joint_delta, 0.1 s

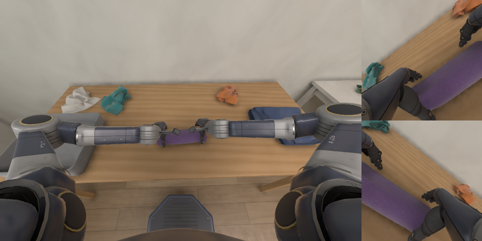R joints 41 84 -118 107 33 -51 89, 477 -106 845, 0 9 -100, 99 12 1, 96, tips 15 -11 123, 21 104 125, 4 106 126, -13 106 121, -28 103 103. L joints 39 76 -114 110 28 -67 95, 459 90 843, 1 -9 -100, -100 -3 -1, 96, tips 15 11 123, 21 -103 125, 4 -106 125, -12 -106 122, -28 -102 103. Torso joints 572. Base. Head 0 52. Camera 109 0 1426, 62 0 -79, 0 -100 0

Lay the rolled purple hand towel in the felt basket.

R495483482486473509516500t500499500i500502500m500499500r500500500l500502500 L500481484485475511506500t500500500i500497499m500500500r500500500l500498499 B500500500 E501500
